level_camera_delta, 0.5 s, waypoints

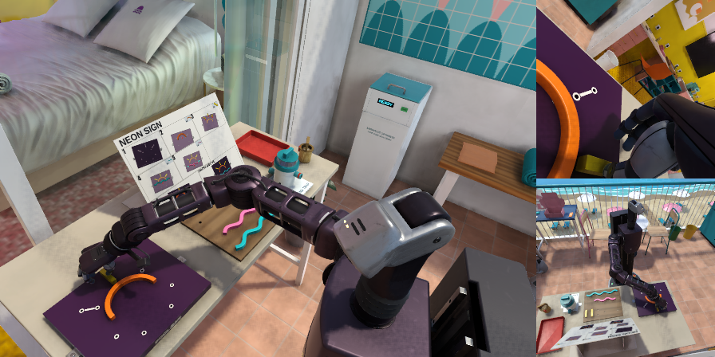R -368 763 498, -23 96 16, -83 -11 -54, 24, tips 12 14 105, 19 53 107, 3 48 105, -7 27 56, -16 28 53. Base. Camera 812, 5 64 77, 100 -8 0

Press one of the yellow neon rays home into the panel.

R527462533500497497498t517501499i500500500m500500500r499500501l501500500 B500500501
